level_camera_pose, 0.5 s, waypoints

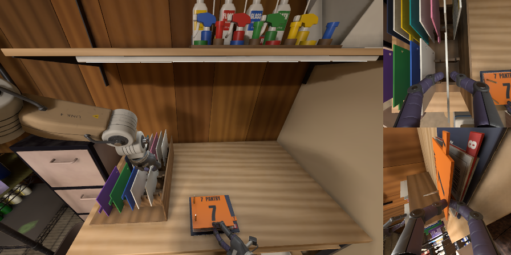R 97 637 231, -52 39 76, 3 90 -44, 0, tips 0 -6 144, 0 8 146. L -183 457 380, -2 93 37, 100 1 4, 12, tips 0 14 146, 0 -14 147. Base. Head -2 32. Camera 1503, 0 53 85, 100 0 0
R524659308448539576503590456000t500500500i500500500 L454614345498593537600501504012t500500500i500500500 B500500500 E500500

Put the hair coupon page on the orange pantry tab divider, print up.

R524659308448539576502590456000t500498500i500502500 L454614345498593537600501504001t500493500i500507500 E501500
